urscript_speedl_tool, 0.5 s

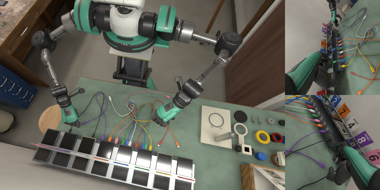R -387 846 221, -7 100 -7, 36 -4 -93, 11, tips 18 28 107, 18 66 108, 7 44 74, -10 40 66, -22 39 59. L 100 678 172, 8 93 -36, 97 0 23, 14, tips 17 -26 106, 17 -68 108, 6 -44 75, -10 -40 66, -21 -39 60. Base. Camera 909, 0 91 42, 100 0 0

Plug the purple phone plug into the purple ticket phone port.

speedl(in_tool([0.001, 0.002, 0.046, 0.00, 0.00, 0.00]), a=5) # right
rq_move(224) # right
set_thumb([0.000, 0.000, 0.000]) # right
set_index([0.000, 0.000, 0.000]) # right
set_middle([0.000, 0.000, 0.000]) # right
set_ring([0.000, 0.000, 0.000]) # right
set_little([0.000, 0.000, 0.000]) # right
speedl(in_tool([0.000, 0.000, 0.000, 0.00, 0.00, 0.00]), a=5) # left
rq_move(215) # left
set_thumb([0.000, 0.000, 0.000]) # left
set_index([0.000, 0.000, 0.000]) # left
set_middle([0.000, 0.000, 0.000]) # left
set_ring([0.000, 0.000, 0.000]) # left
set_little([0.000, 0.000, 0.000]) # left
set_base([0.000, 0.001, 0.001])
